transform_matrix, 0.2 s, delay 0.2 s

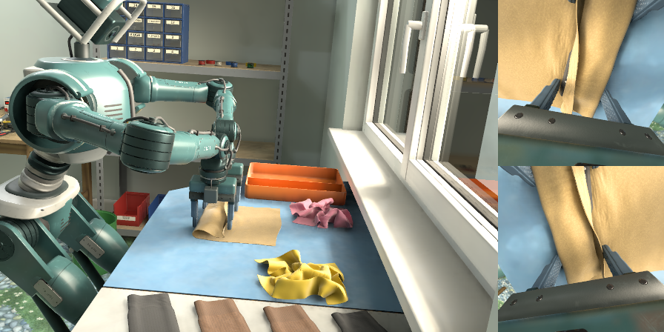R 391 -93 758, 1 11 -99, 100 0 1, 76. L 395 36 757, 1 -11 -99, -100 0 -1, 76. Base. Camera 541 -1229 1242, -6 96 -28, 100 7 6
right matrix: -0.001 1.000 0.007 0.391 0.994 0.000 0.106 -0.093 0.106 0.007 -0.994 0.758; gripper: 0.076
left matrix: -0.002 -1.000 0.005 0.395 -0.994 0.001 -0.107 0.036 0.107 -0.006 -0.994 0.757; gripper: 0.076
base: 0.000 0.000 0.000

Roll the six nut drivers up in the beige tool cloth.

right matrix: -0.001 1.000 0.007 0.391 0.994 0.000 0.106 -0.093 0.106 0.007 -0.994 0.757; gripper: 0.069
left matrix: -0.002 -1.000 0.006 0.394 -0.994 0.001 -0.107 0.036 0.107 -0.006 -0.994 0.757; gripper: 0.068
